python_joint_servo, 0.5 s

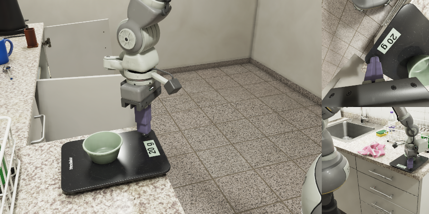R joints 4 49 0 102 -1 29 -3, 525 -36 39, 0 0 -100, 0 100 0, 0. Torso joints 273. Camera 197 478 428, 42 -77 -48, -88 -47 -2
arm.servo_j([0.074, 0.852, 0.003, 1.778, -0.014, 0.510, -0.060])
arm.gripper.move(0.000)
torso.move(0.273)

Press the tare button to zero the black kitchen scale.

arm.servo_j([0.073, 0.877, 0.003, 1.770, -0.014, 0.492, -0.060])
arm.gripper.move(0.001)
